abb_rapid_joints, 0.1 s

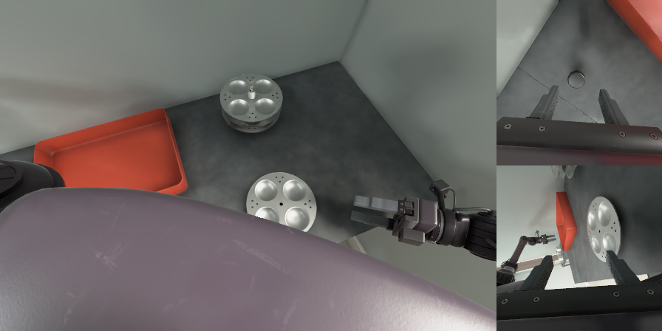R joints 66 93 -104 124 -22 45 -55, 309 -163 892, 0 94 -33, 0 -33 -94, 80. L joints 57 111 -93 58 -65 27 -152, 96 776 854, 0 0 -100, -26 -97 0, 60. Torso joints 678. Base. Camera 110 22 1368, 41 14 -90, 33 -94 0
T_ROB_R: MoveAbsJ [66.5,92.7,-103.8,123.6,-22.2,44.9,-55.3], vmax, fine, tool0;
T_ROB_R: g_MoveTo 80.1;
T_ROB_L: MoveAbsJ [57.0,111.1,-93.1,58.5,-65.3,27.2,-151.7], vmax, fine, tool0;
T_ROB_L: g_MoveTo 59.8;
Set_torso [678.0];
Set_base [0.0,0.0,0.0];

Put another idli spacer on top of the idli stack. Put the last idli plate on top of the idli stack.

T_ROB_R: MoveAbsJ [66.1,92.3,-104.0,123.2,-21.7,44.9,-55.4], vmax, fine, tool0;
T_ROB_L: MoveAbsJ [57.2,110.8,-93.6,58.2,-65.0,27.2,-151.3], vmax, fine, tool0;
Set_base [0.1,0.0,0.0];
